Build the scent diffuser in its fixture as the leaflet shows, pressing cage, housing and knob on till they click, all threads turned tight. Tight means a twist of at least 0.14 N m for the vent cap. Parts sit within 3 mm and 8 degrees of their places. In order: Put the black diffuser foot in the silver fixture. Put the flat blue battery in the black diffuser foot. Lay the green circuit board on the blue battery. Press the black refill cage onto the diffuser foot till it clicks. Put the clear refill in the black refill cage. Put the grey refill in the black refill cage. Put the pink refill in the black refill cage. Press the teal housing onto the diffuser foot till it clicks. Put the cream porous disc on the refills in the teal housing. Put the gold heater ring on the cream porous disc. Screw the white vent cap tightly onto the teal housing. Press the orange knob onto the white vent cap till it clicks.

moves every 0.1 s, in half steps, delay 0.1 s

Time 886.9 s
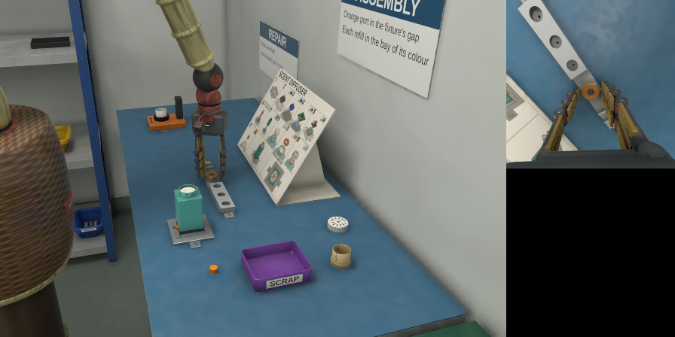C527 R471657560500600500403500523047e429497527

hold
hold
R498496498500500500486
hold
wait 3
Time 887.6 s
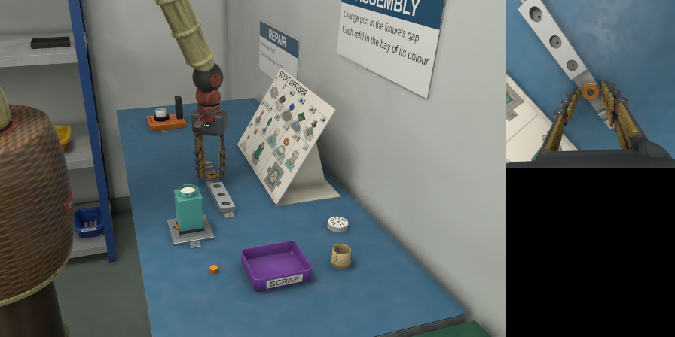C527 R471657560500600500403500523046e429497527

hold
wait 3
R498496498500500500496
hold
hold
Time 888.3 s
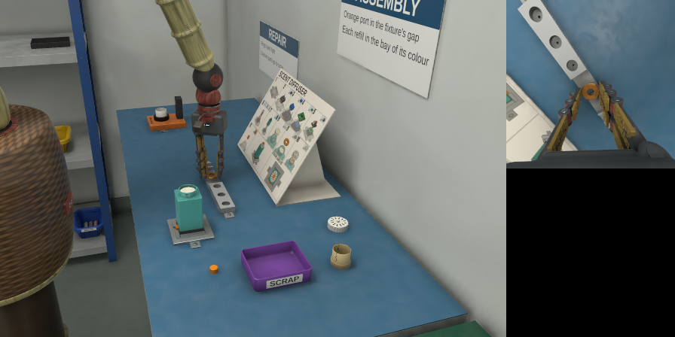C527 R471657559500600500403500523035e429497527

hold
hold
hold
R498476494
R498458488500502500500
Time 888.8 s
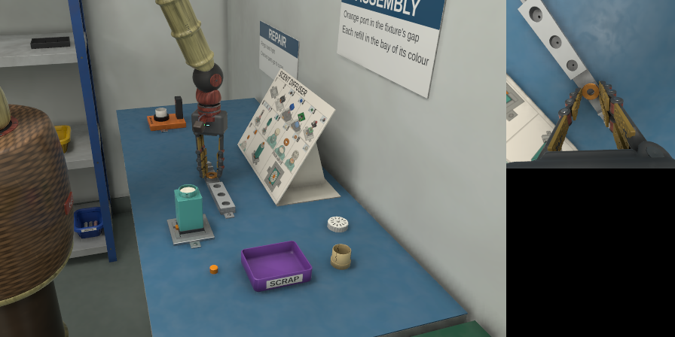C527 R471657559500600500403500523035e429497527

R497444472500510500500
R490446450500520500500
R488442426500532500500
R487438406500544500500
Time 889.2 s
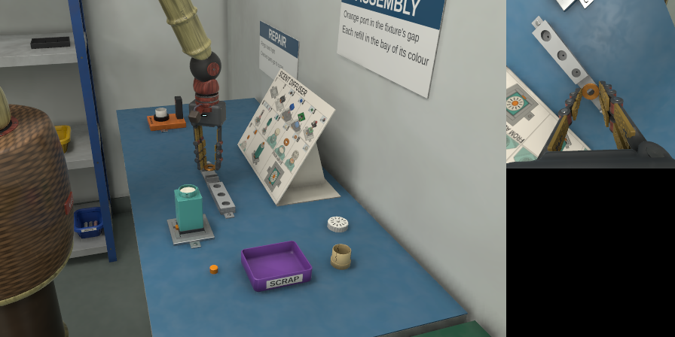C527 R470647553501600501405500532035e426489522

R484434387500558502500
R482434375498568502500
R480438367498572502500
R480444365498570502500
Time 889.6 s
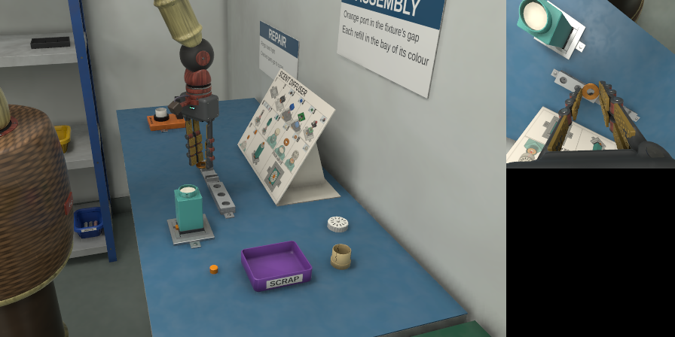C527 R467633527500600501430500571035e421472503

R482454369498564502500
R484464377498556502500
R485480397498544500500
R489494418498532500500
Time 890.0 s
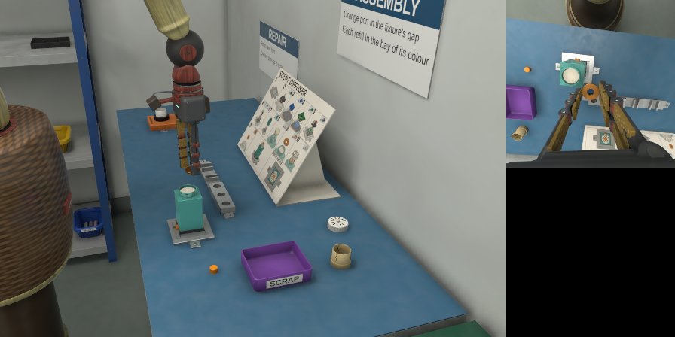C527 R464626506500600501460499592035e417465491

R490512444496518502500
R495522466498510502500
R497522484498504500500
R500510494
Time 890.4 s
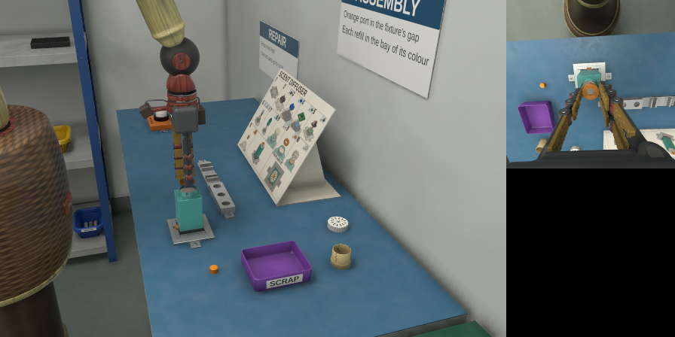C527 R463630495499600500471500596035e418466485

hold
hold
hold
hold
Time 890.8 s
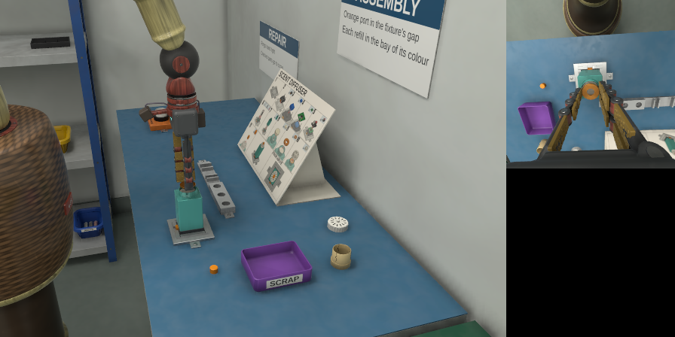C527 R463630495500600500471500596035e419466485

R498498498
R498500498
R496506496
R498506496
hold
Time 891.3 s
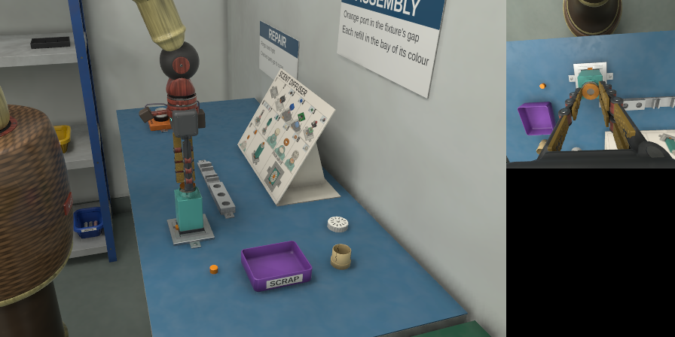C527 R463631495500600500471500596035e419467485

R500498498
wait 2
R498498498
R498500500
R498502500
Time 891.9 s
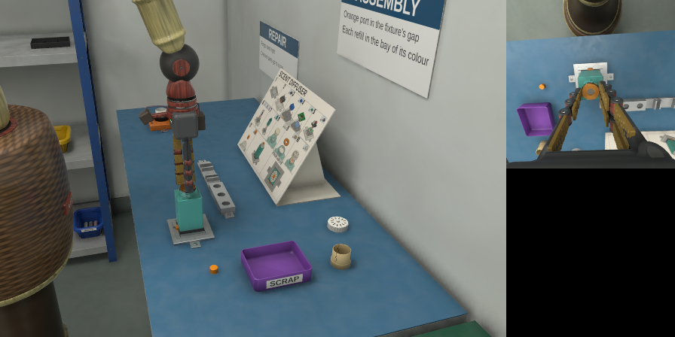C527 R463632495500600500471500596035e420467485

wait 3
R498496496500500500510
R498496498500500500509
R498496498
hold
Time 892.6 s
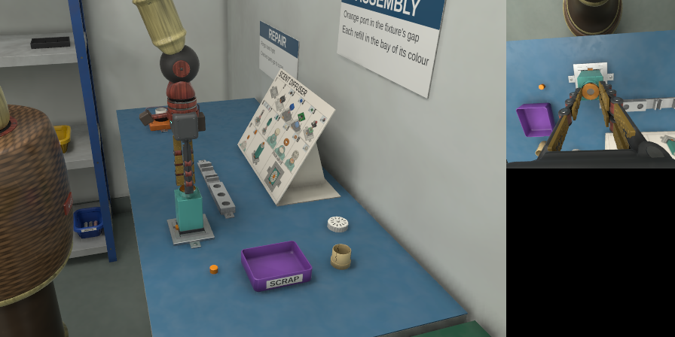C527 R463632495500600500471500596035e420468486

hold
hold
hold
hold
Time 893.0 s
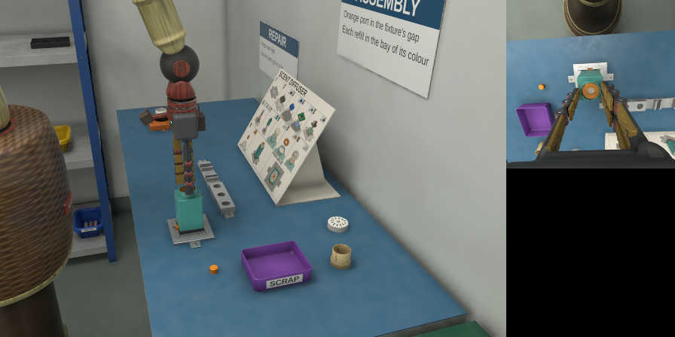C527 R463632495500600500471500596044e420468486

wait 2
R506484498502498500517
R518474499
R538470501500494500500
R556480502500490500500
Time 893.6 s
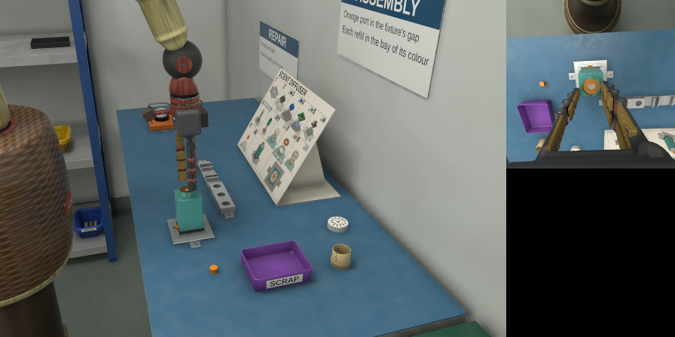C527 R466629496500600500470500595049e419466485

R580492505500482500500
R600500505500476500500
R618508506500470500500
R628512506500464498500
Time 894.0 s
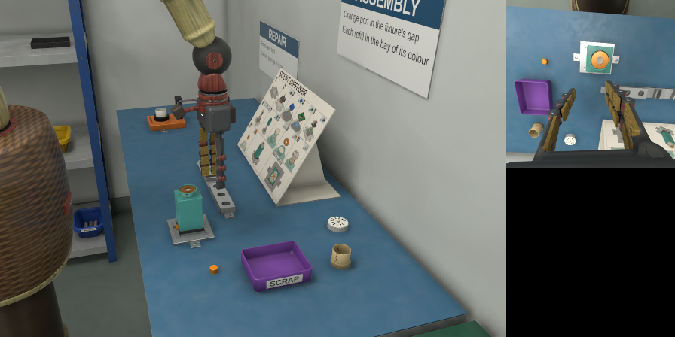C527 R482629497499600500458500591061e425470485

R632518506500460498500
R632522506500458498500
R632526508500458498500
R632530508500456496500
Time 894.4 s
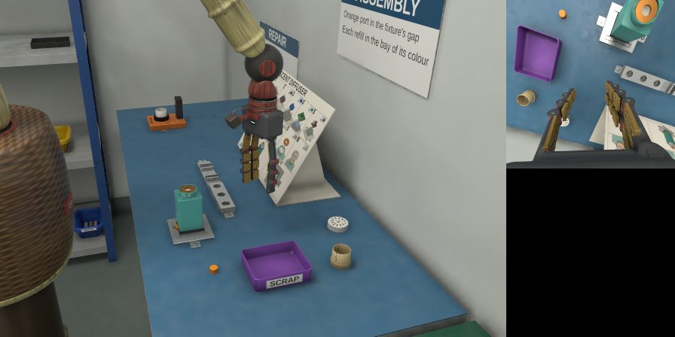C527 R513634499498600500432499573061e443487486

R632532508500458496500
R628536506500460496500
R620538506502466496500
R608538506502470496500
